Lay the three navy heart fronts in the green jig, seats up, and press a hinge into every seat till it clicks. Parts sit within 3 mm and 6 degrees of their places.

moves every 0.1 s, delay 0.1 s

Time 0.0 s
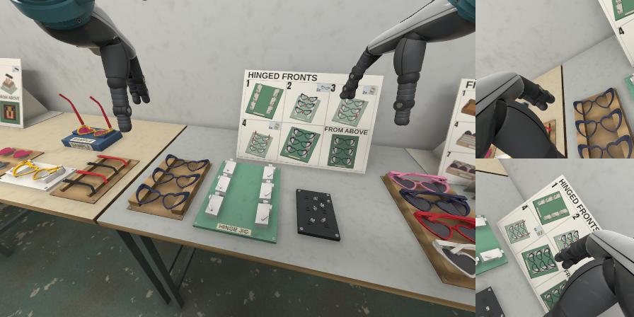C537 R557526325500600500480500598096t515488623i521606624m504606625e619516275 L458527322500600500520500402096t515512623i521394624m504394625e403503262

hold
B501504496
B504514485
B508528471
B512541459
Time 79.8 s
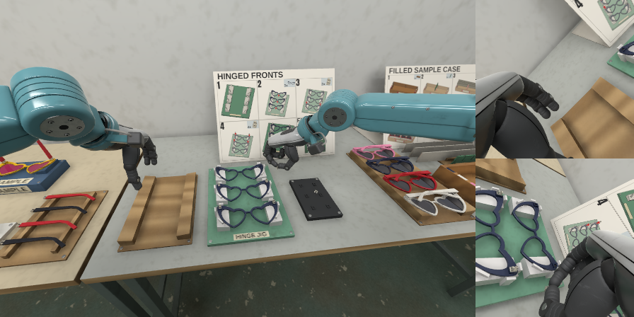C537 R529583352500600500422500562000t518538606i519552608m506545564e604526294 L446569331500600499504499400070t515496624i521410626m504410626e389530262

R491501510500480500500
R491502510500480500500
R491502510500480500500
R491502509501480500500
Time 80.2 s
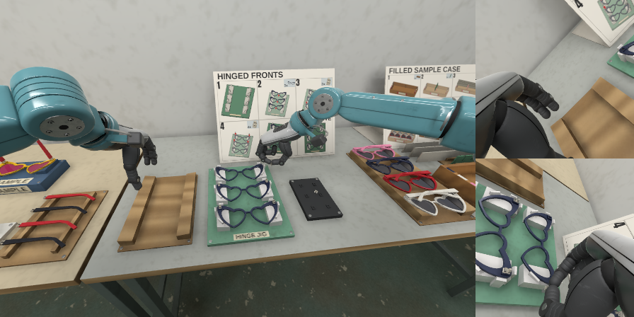C537 R525583356500600500407500538000t518538606i519552608m506545564e598531299 L446569331500600499504499400070t515496624i521410626m504410626e389530262

R491504509501480500500e475507513
R491506509500481500500
R492507508500481500500
R495506505500485500500
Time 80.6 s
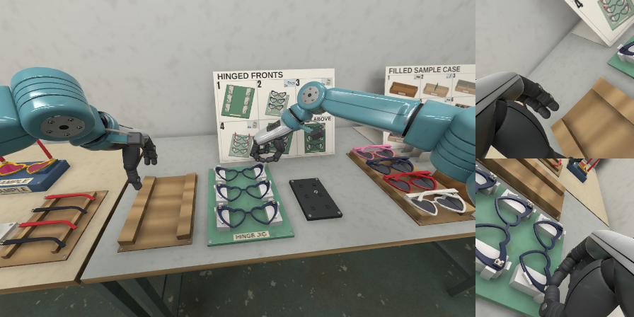C537 R520585361500600500400500506000t518538606i519552608m506545564e585536305 L446569331500600499504499400070t515496624i521410626m504410626e389531262

R498503502
hold
hold
hold
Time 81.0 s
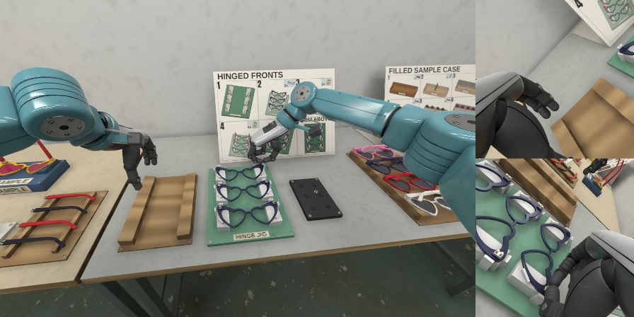C537 R519586361499600500400499496000t518538606i519552608m506545564e582537306 L446569331500600499504499400070t515496624i521410626m504410626e389531262

hold
R497501502497502503500
R495502504495505507500
R496504503496504506500
R499503501
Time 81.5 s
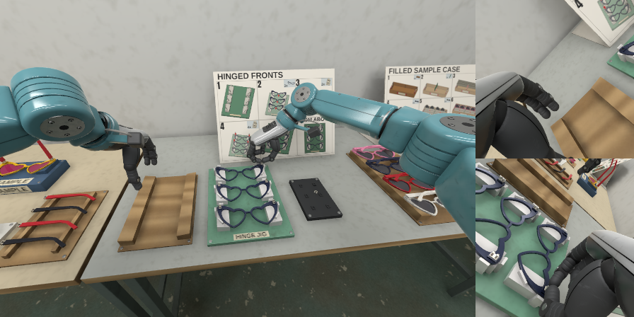C537 R518587362495600496400495500000t518538606i519552608m506545564e581539307 L446569331500600499504499400070t515496624i521410626m504410626e389531262

R499502500
R500503500
R500503500
R500503500t500505498i501496498m500500499
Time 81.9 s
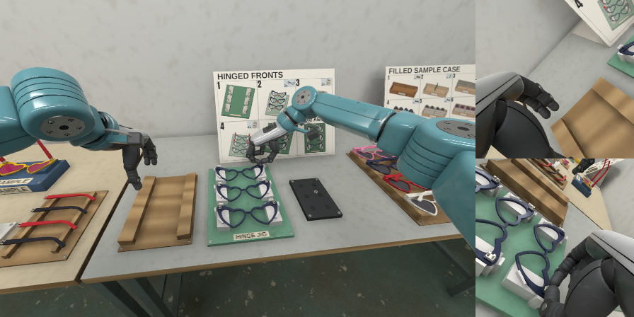C537 R518588362493600495400493501000t518538606i519552608m506545564e581540307 L446569331500600499504499400070t515496624i521410626m504410626e389531262

R500502500t500502499i500499499
Rt500499500i500501500m500500501
R500501500t500498500m500500501
R500500500t500497500i500502500
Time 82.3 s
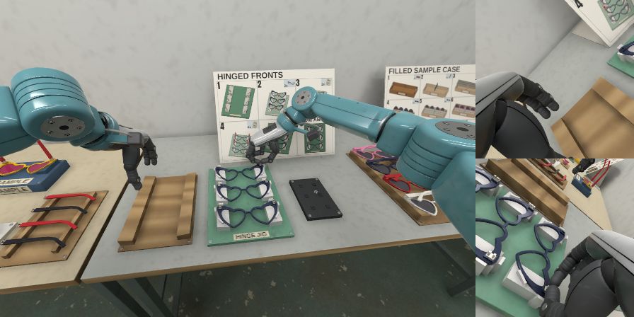C537 R518588362493600495400493501000t517537606i519553608m506545564e581540307 L446569331500600499504499400070t515496624i521410626m504410626e389531262

R499496500t500497500i499503500
R498493500500500499500t500496500i499507500m500500502
R496495501503500496500t500498501m500499505
R493498501505500493500t500500501m500499504
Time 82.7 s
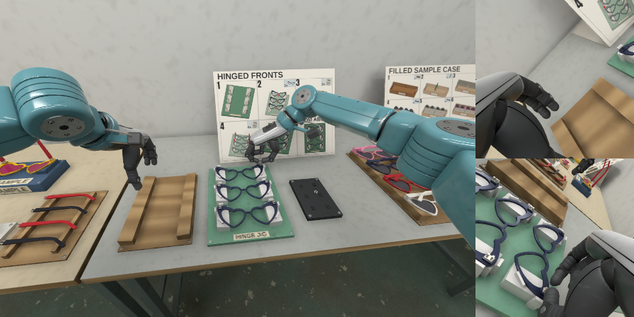C537 R517587362493600495400493501002t517534606i518557608m506545564e580539307 L446569331500600499504499400070t515496624i521410626m504410626e389531262

R495499501504500495500t500501500m500500506
R498499500502500498500m500500505
Ri500499500m500500505
Rm500500502
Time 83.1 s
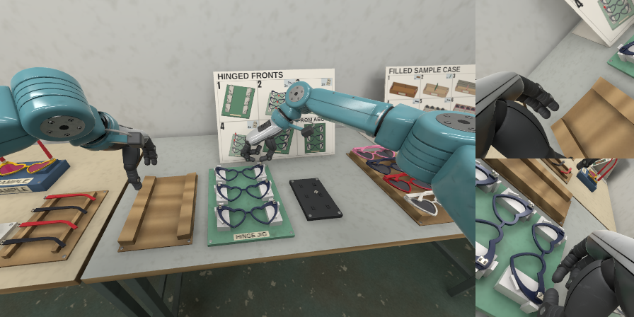C537 R516586363500600500400500501003t517534606i518561608m506544571e579537307 L446569331500600499504499400070t515496624i521410626m504410626e389531262

Rm500500502
R499502499i500500499
R499504498
R500506498
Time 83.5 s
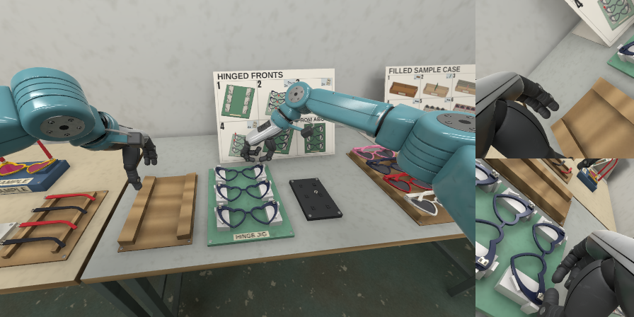C537 R515587362500600500400500501003t517534606i518560608m506543574e580537307 L446569331500600499504499400070t515496624i521410626m504410626e389531262

R502507499
R503511500
R504516500
R503515500
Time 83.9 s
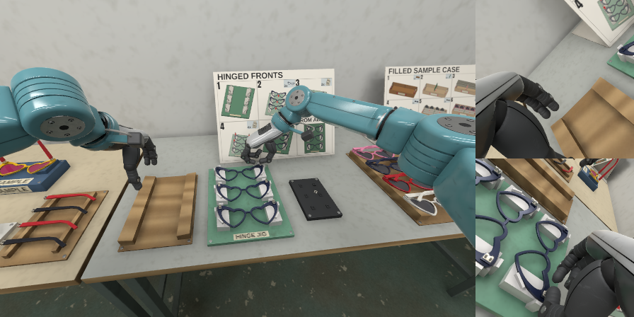C537 R516589363499600501400499501001t517536603i518560608m506543574e580538307 L446569331500600499504499400070t515496624i521410626m504410626e389531262

Rt501496505e500502501
R500512499t501495507
Rt501494508
Rt501493508
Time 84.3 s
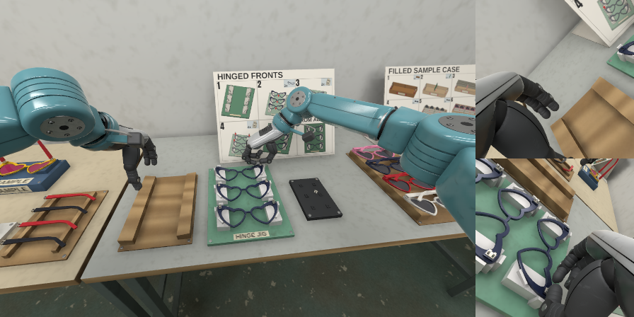C537 R517589363499600501400499501000t517538602i518560608m506543574e581538307 L446569331500600499504499400070t515496624i521410626m504410626e389531262

R500511499t501492508
R497503499t501491508
R495495499t501491508
R496495500t501492507
R500496499t501493505i500501500
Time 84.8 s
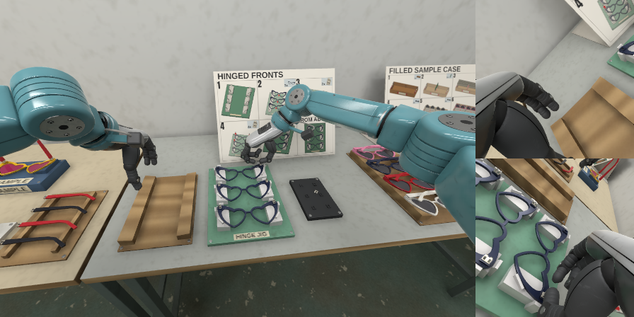C537 R515587362500600500400500501005t518532608i518560608m506543574e580537307 L446569330500600499504499400070t515496624i521410626m504410626e389530262

R505494497500503500500
R511490494500507500500t500497501
R524490487500511500500t500502497
R537493479500515500500t499505495e551488477
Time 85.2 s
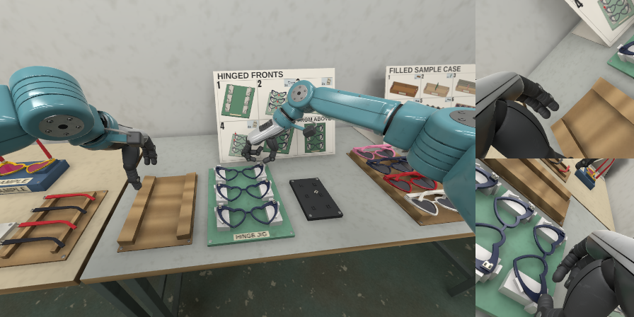C537 R517585361500600500400500506010t518527612i518561608m506543574e584535306 L446568330500600499504499400070t515496624i521410626m504410626e389530262

R544497474499517501500t499505496e555490470
R544499473499517501500
R544500473500517500500
R544502473500517500500
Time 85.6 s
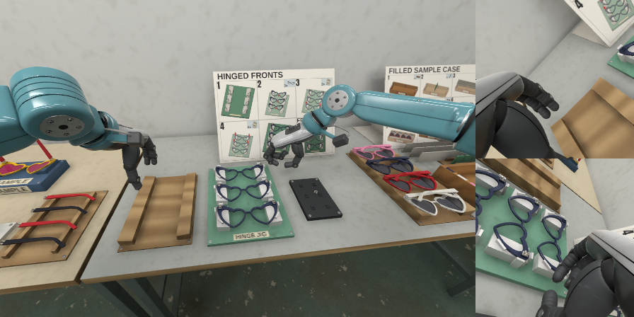C537 R537583350500600500405500532005t517532607i518561608m506543574e611532290 L446569331500600499504499400070t515496624i521410626m504410626e389531262

R543506474499517500500
R539512477499517500500
R528517484499518500500
R515517491500516500500
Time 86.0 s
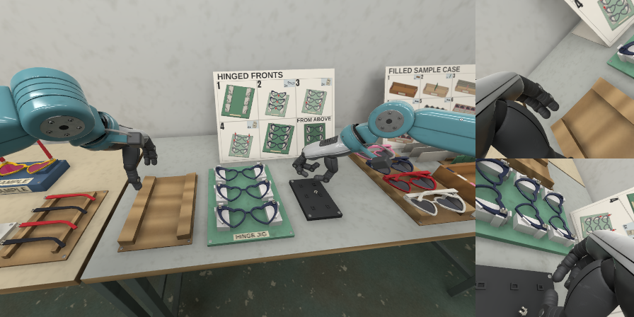C537 R552586340500600500415500552005t517532607i518561608m506543574e622534277 L446569331500600499504499400070t515496624i521410626m504410626e389531262

R506511496500510499500
hold
R500501500
hold
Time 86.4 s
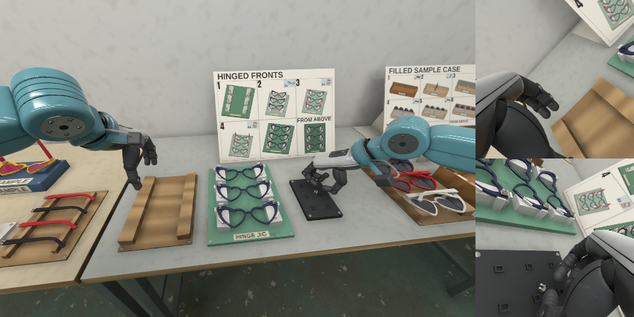C537 R557590338500600500424500565005t517532607i518561608m506543574e626537272 L446569331500600499504499400070t515496624i521410626m504410626e389531262

hold
R497503500499498500500
R495506500499497501500
R496508500
R499507500500499500500
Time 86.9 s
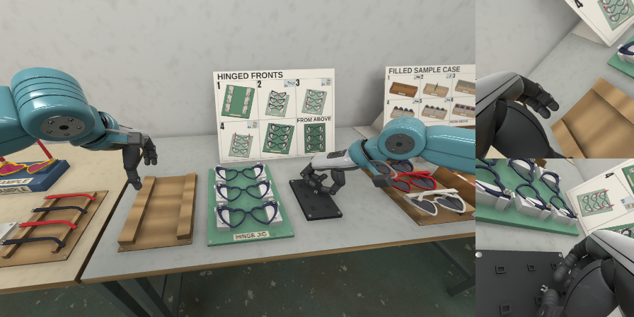C537 R555592338500600499422500563005t517532607i518561608m506543574e625537273 L446569331500600499504499400070t515496624i521410626m504410626e389531262

R500505500
R500504500
R500503500
R500502500
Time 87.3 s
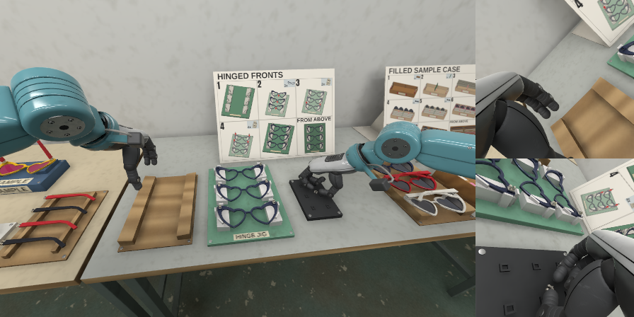C537 R555594338500600500422500563005t517532607i518561608m506543574e625537273 L446569331500600499504499400070t515496624i521410626m504410626e389531262

hold
hold
Ri500498500
Rt500503499i500495500
Rt500503500
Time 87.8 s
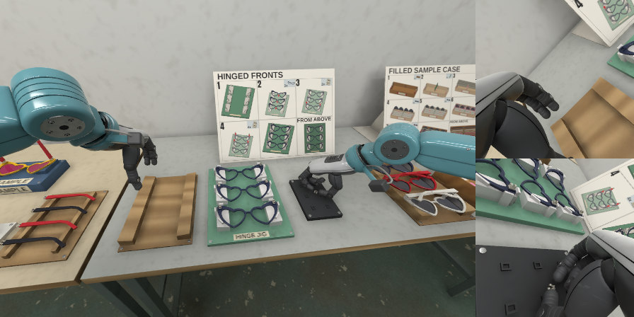C537 R555594338500600500422500563004t517533607i518560608m506543574e625537273 L446569331500600499504499400070t515496624i521410626m504410626e389531262

Rt500503500i500495500
Rt500503500i500495500
Ri500495500
Rt500499499i500499499
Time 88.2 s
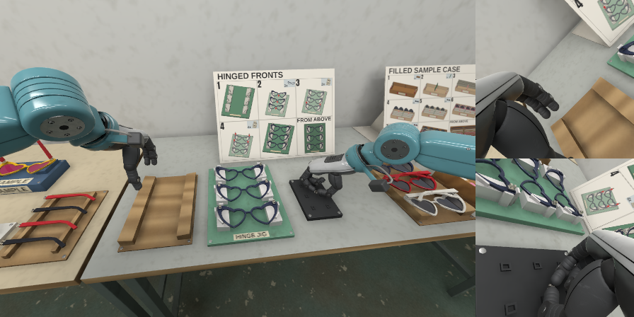C537 R555594338500600500422500563000t517536607i519555609m506543574e625537273 L446569331500600499504499400070t515496624i521410626m504410626e389531262

Rt501501498i501497497m500500498
Rt501504497i501496496m500500497
Rm500500497
Rt501506498i501495498m500500497
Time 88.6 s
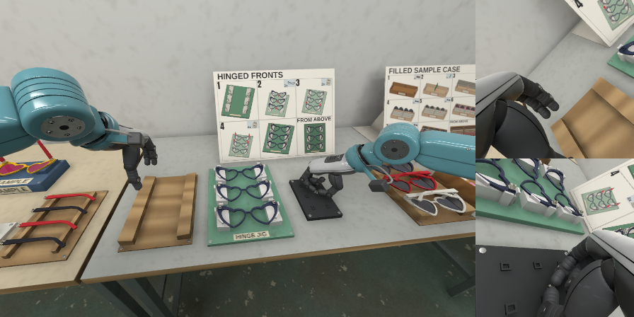C537 R555594338500600500422500563000t518535606i519555607m507543572e625537273 L446569331500600499504499400070t515496624i521410626m504410626e389531262

Rt500504499i500496499m500500497
Rt500502499i500498499m500500497
R500495500500503500500m500500497
R500491499501507500500m500500497
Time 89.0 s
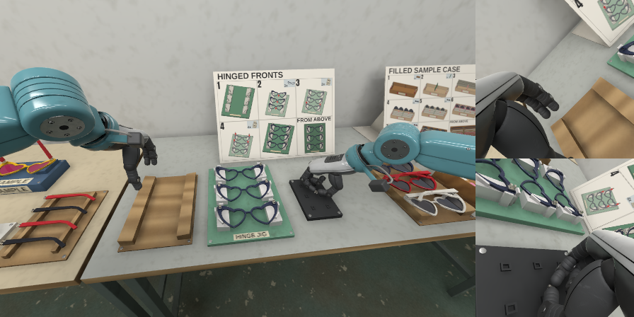C537 R555594338500600499423500564000t518535606i519555608m507544568e625537273 L446569331500600499504499400070t515496624i521410626m504410626e389531262

R497490496501510500500
R494494494500513500500e501495498
R495502495500514500500t500503499i500497499e500496500
R498508497500513500500m500501500
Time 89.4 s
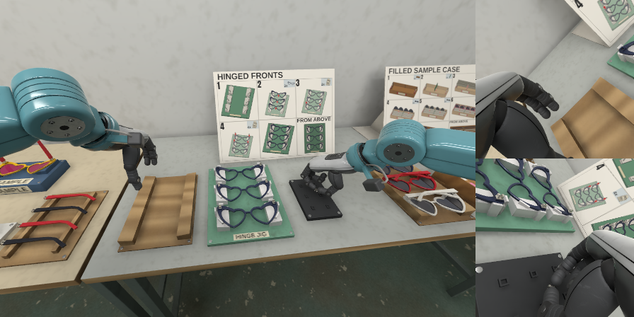C537 R554592336500600500436500577000t518535606i519555608m507544566e625536272 L446569331500600499504499400070t515496624i521410626m504410626e389531262

R499508499t501504498i501496498m500501499
R500503499500503500500i501497498m500501498
Rt500502499m500500499
R500500500m500500501
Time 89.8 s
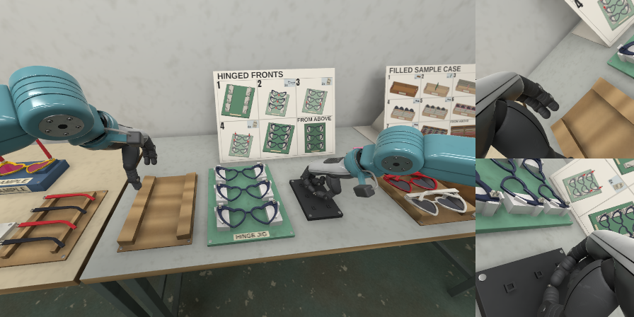C537 R554593335500600500441500581000t518535606i519555608m507545565e625536272 L446568330500600499504499400070t515496624i521410626m504410626e389530262

hold
R500501501i500498499
R500502500
R500503500
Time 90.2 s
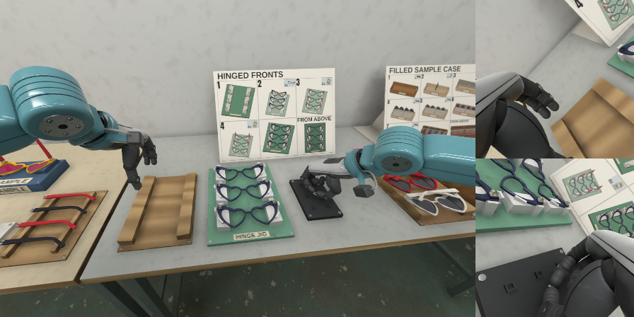C537 R554593336500600500441500581000t518535606i519555608m507545566e625536272 L446568330500600499504499400070t515496624i521410626m504410626e389530262

hold
R500501500t500501500i500499500
Rt500499500i500501500
Rt500498500i500502500
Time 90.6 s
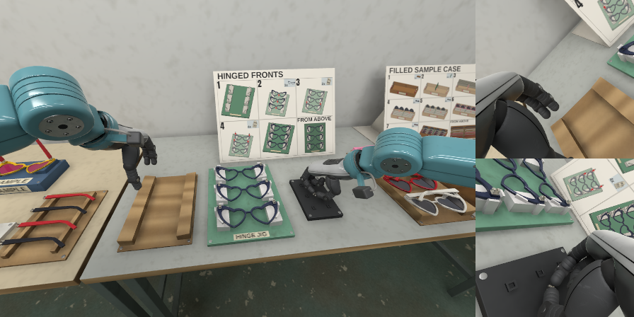C537 R553594336500600500441500581000t517535606i519555608m507545566e625536272 L446568330500600499504499400070t515496624i521410626m504410626e389530262

Rt500497500i500503500
Rt500497500i499506500m500500502
Rt500499500m500499505
Rt500501500m500499505
Rm500499505
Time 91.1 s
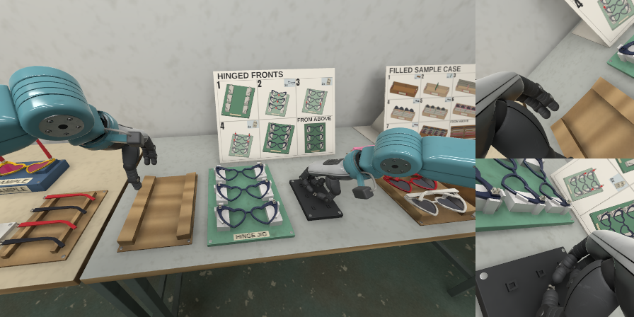C537 R553594336500600500441500581005t517532606i518561608m507544569e625536272 L446568330500600499504499400070t515496624i521410626m504410626e389530262

Rm500500502
Rm499500502
R500497500m499500502
R500493500m500500502
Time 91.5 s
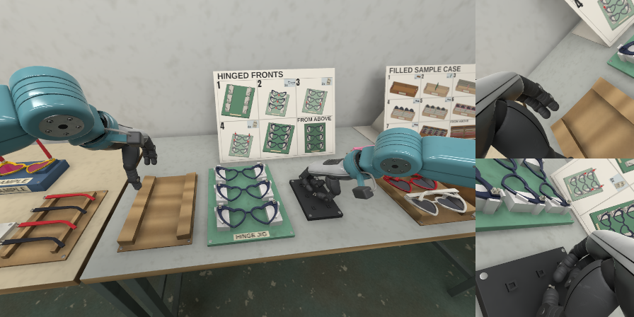C537 R553594336500600500441500581004t517533606i518561608m506543573e625536272 L446568330500600499504499400070t515496624i521410626m504410626e389530262

R500492500502500497500
R499492499505500494500
R498494498508500490500
R498496498510500487500
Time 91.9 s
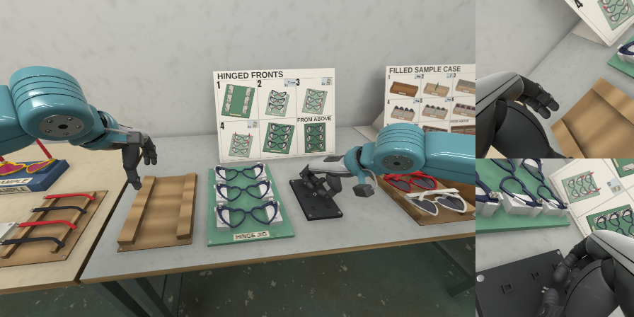C537 R554591336504600504441499581004t517533606i518562608m506543574e625535273 L446568330500600499504499400070t515496624i521410626m504410626e389530262

R498498497511500486500
R499499496511500486500
R499500496511500486500
R499501496510500487500
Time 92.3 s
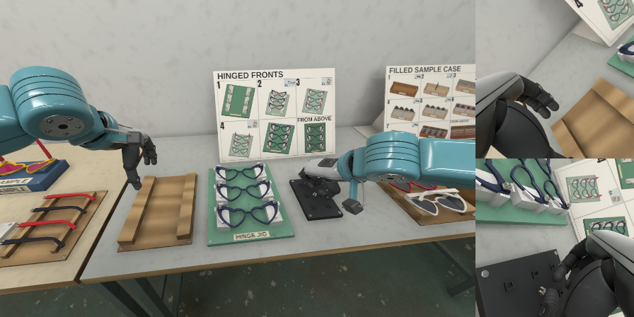C537 R554590335523595519441498581004t517533606i518562608m507543574e623534276 L446568330500600499504499400070t515496624i521410626m504410626e389530262

R499501497507500492500
hold
hold
hold
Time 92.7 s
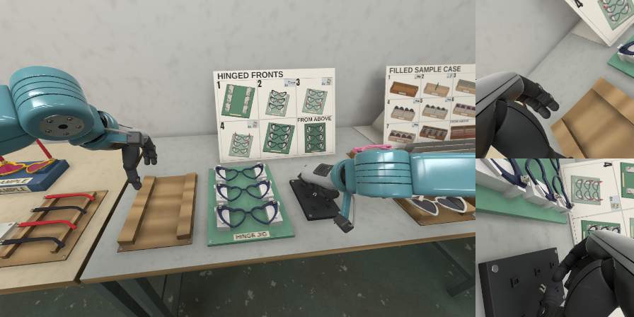C537 R554590334534589528441497581004t517533606i518562608m507543574e621534279 L446568330500600499504499400070t515496624i521410626m504410626e389530262

R500504502499499500500
R500507504499498500500e499499501
R501508503e498499501
R501507502
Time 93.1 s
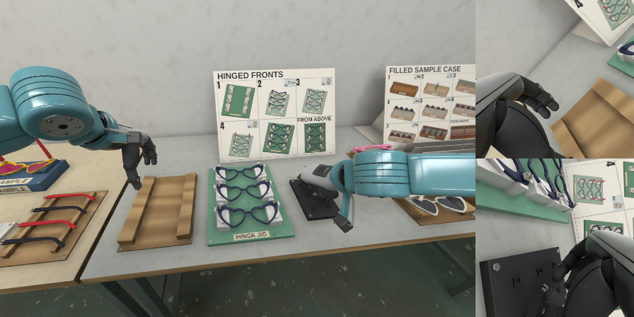C537 R554591335534590528440498580004t517533606i518562608m507543574e620534279 L446568330500600499504499400070t515496624i521410626m504410626e389530262

R501505501
R500504501
R500503500
hold
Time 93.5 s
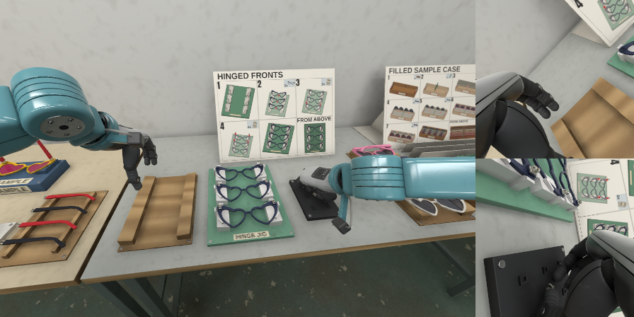C537 R554594336534590528440498580004t517533606i518562608m507543574e620534280 L446569331500600499504499400070t515496624i521410626m504410626e389531262

hold
R500501500t500502500i500497500
Rt500504500i501495500
Ri501495500
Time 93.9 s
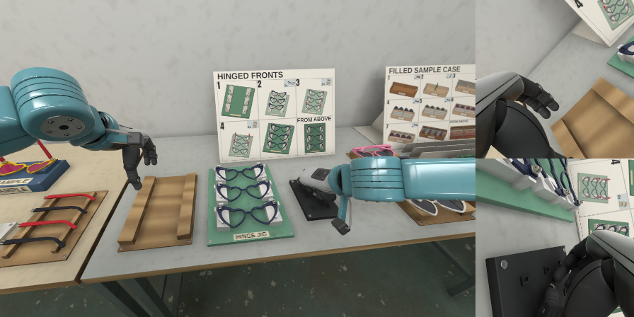C537 R554594336534590528440498580001t518535606i518559608m507543574e620534280 L446569331500600499504499400070t515496624i521410626m504410626e389531262

Ri501495500
Ri500495500
Rt500498500i500499500
Rt500501498i500498498m500500498
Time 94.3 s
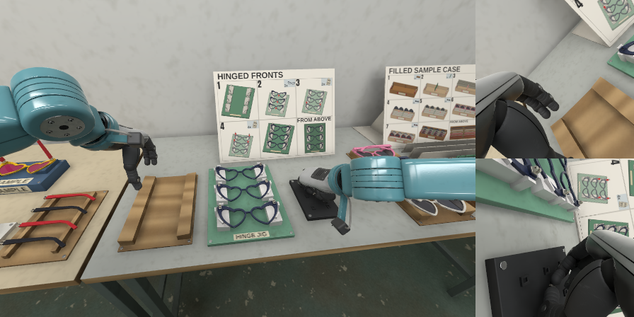C537 R554594336534590528440498580000t517536607i519556608m507543574e620534280 L446569331500600499504499400070t515496624i521410626m504410626e389531262

Rt501503497i501497497m500500497
Rt501504498i501496498m500500497
Rm500500497
R500500500500500501500m500500497
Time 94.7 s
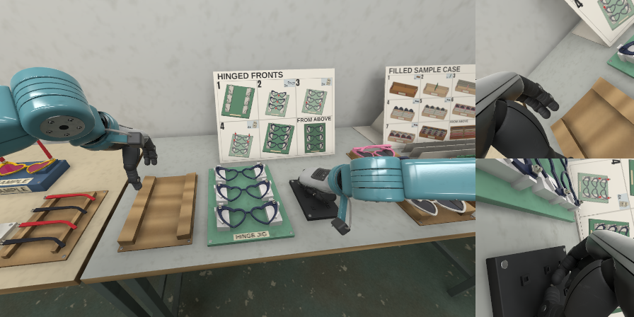C537 R554594336534590528440498580000t518535606i519556607m507543571e620534280 L446569331500600499504499400070t515496624i521410626m504410626e389531262

R501498500499502505500m500500497
R502495500498505510500m500500497
R503494501498507514500t500502499i500498499m500500497
R503495501498508516500
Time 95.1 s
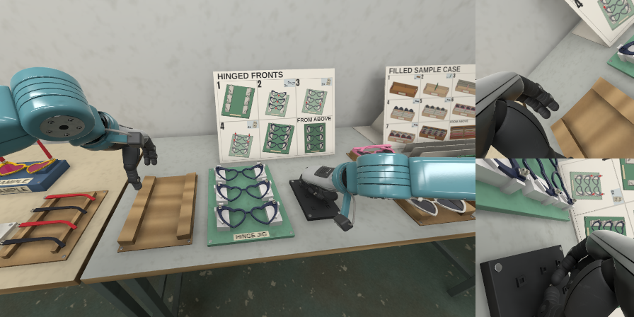C537 R554593335526593525444494582000t518535606i519555607m507543567e622535278 L446569331500600499504499400070t515496624i521410626m504410626e389530262

R504496500497509517500m500501499
R504496500497509517500
R504497499497509518500
R505497499497508518500
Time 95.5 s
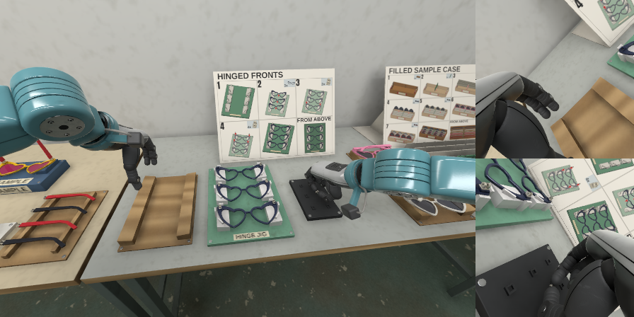C537 R555591335502598519460484590000t518535606i519555607m507544566e628538269 L446569331500600499504499400070t515496624i521410626m504410626e389531262

R505497499497508517500
R505498499497509517500
R505499498497509518500
R506500498497509518500
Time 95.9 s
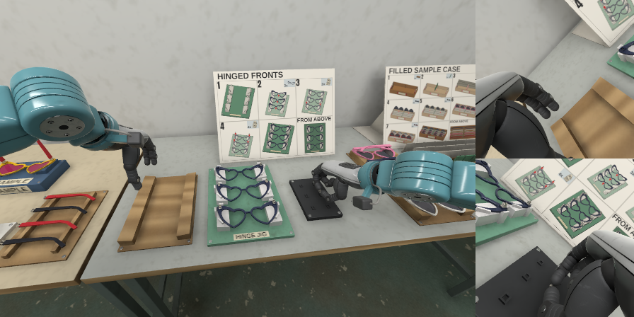C537 R556590334479597515476480595000t518535606i519555607m507544566e631541261 L446569331500600499504499400070t515496624i521410626m504410626e389531262

R506500498497508517500
R505500498497508517500
R505501498497509517500
R506502498497509518500
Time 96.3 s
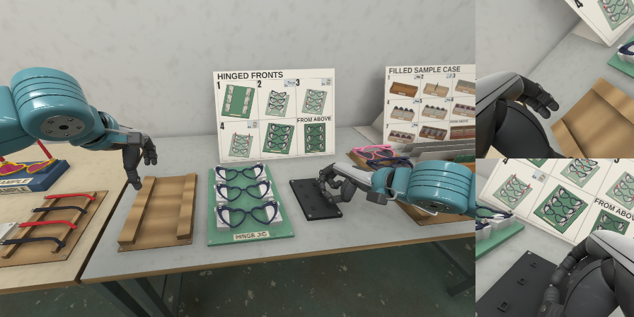C537 R558590334457589515494480598000t518535606i519555607m507544566e634543253 L446569331500600499504499400070t515496624i521410626m504410626e389531262

R506502498497509518500
R505502497497508517500
R505502497497508517500e501506486
R505502498497509517500e501508486
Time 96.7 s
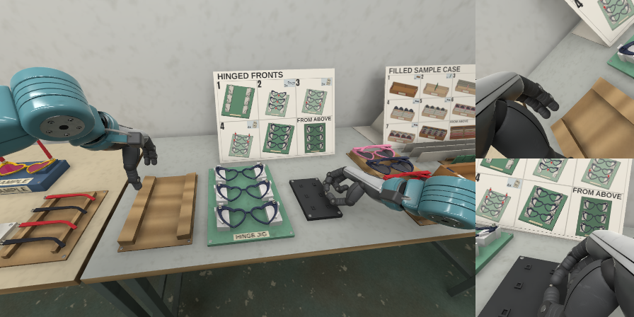C537 R559591333440578518508484598000t518535606i519555607m507544566e635544248 L446569331500600499504499400070t515496624i521410626m504410626e389530262

R505503498497509518500e501508487
R504504497497508518500
R503504497497508517500
R504505498497509517500e500508491
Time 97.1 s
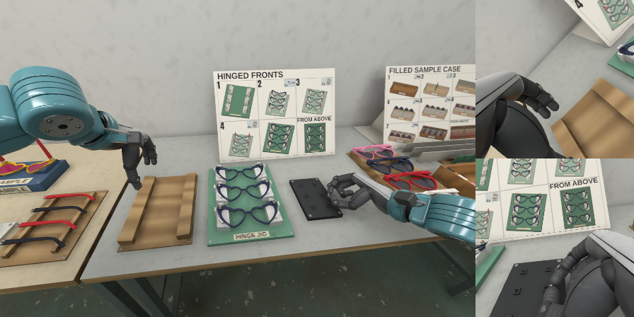C537 R560591332423559524526494596000t518535606i519555607m507544566e635548242 L446568330500600499504499400070t515496624i521410626m504410626e389530262

R503505499497509517500e500508492
R503505498496508517500
R501503499498505511500
hold
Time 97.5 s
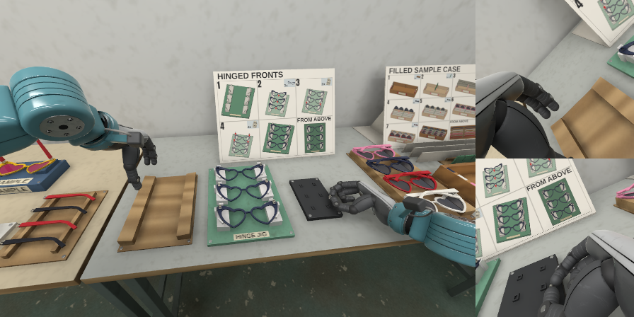C537 R561592332415542531536505593000t518535606i519555607m507544566e635553238 L446569331500600499504499400070t515496624i521410626m504410626e389530262

hold
hold
R499501500
R497503501
R498504501
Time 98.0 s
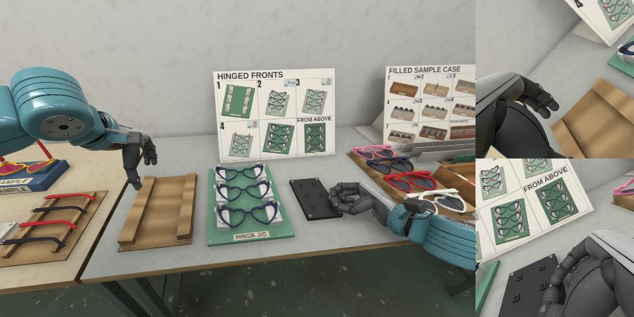C537 R561593332415542531536505593000t518535606i519555607m507544566e635553238 L446569331500600499504499400070t515496624i521410626m504410626e389530262

hold
R501501500
R502502499
hold
